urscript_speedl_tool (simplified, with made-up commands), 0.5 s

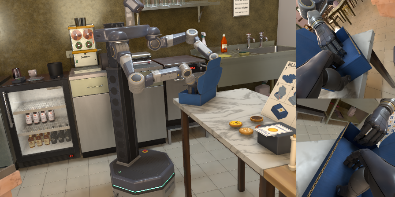R 256 498 1637, 1 100 0, 63 -1 78, 57, tips 15 11 124, 21 82 125, 4 83 125, -13 83 121, -27 85 109. L 347 477 1759, -9 99 -14, 59 16 79, 4, tips 16 -41 123, 21 -59 124, 4 -60 122, -12 -60 121, -27 -65 108. Base. Camera 1335, -2 28 96, 100 8 0

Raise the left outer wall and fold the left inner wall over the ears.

right: speedl(in_tool([0.000, -0.001, 0.000, 0.00, 0.00, 0.00]), a=5)
right: rq_move(87)
right: set_thumb([0.000, 0.000, 0.000])
right: set_index([0.000, 0.000, 0.000])
right: set_middle([0.000, 0.000, 0.000])
right: set_ring([0.000, 0.000, 0.000])
right: set_little([0.000, 0.000, 0.000])
left: speedl(in_tool([0.001, -0.003, -0.004, 0.48, 0.00, -0.01]), a=5)
left: rq_move(255)
left: set_thumb([-0.002, -0.001, 0.000])
left: set_index([0.000, 0.000, 0.000])
left: set_middle([-0.001, 0.002, -0.002])
left: set_ring([0.000, 0.000, 0.000])
left: set_little([0.000, 0.000, 0.000])
set_base([0.000, 0.000, 0.000])
